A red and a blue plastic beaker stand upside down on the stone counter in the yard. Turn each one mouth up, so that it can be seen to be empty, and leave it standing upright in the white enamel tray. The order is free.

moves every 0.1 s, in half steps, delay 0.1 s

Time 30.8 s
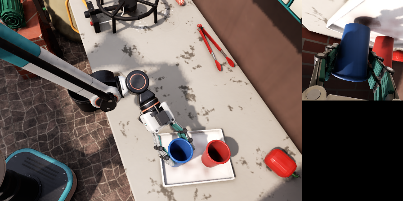C561 R530668296554542427580500560069e425557320

R498514500
R498508500
R498504500
hold
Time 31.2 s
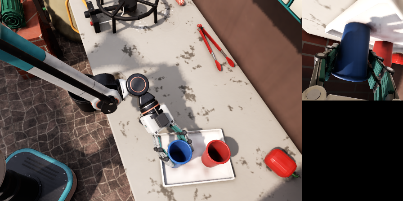C561 R530671296554542427580500560069e426560321

R496498498
hold
hold
R498498500500500500529
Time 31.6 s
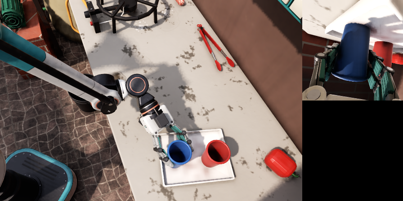C561 R530671296554542427580500560069e426560321

hold
hold
hold
hold
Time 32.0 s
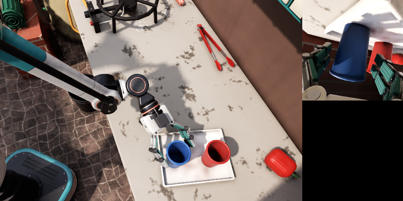C561 R530672296554542427580500560098e427560321

R498496498
R496494500
R486482514
R473468529
R463452543
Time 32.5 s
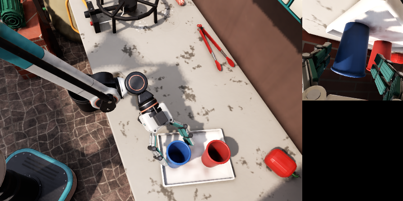C561 R528669298554542427580500560098e426559321

R458442549
R458434549
R462430547
R465426543
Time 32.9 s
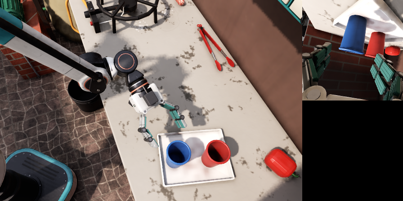C561 R520657309554542427580500560098e418548326

R467426537
R475438529
R483454519
R492474508
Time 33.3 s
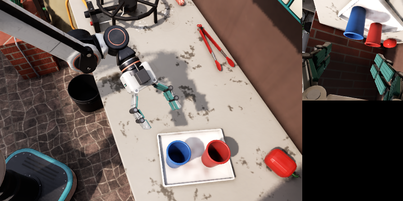C561 R514643317554542427580500560098e409537328

hold
hold
hold
hold
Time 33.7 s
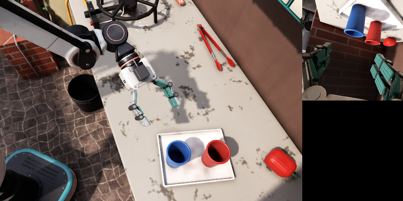C561 R514641318554542427580500560098e407535328

hold
hold
hold
hold
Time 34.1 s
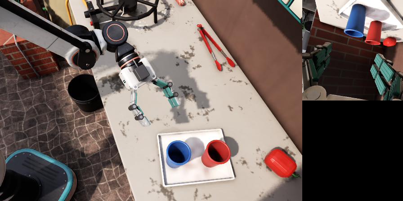C561 R514641318554542427580500560098e407535328

hold
R496496500
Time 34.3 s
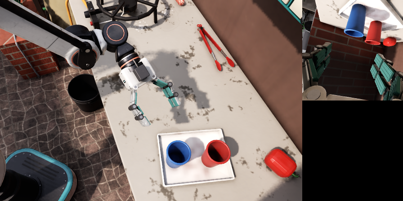C561 R514641318554542427580500560098e407535328

done
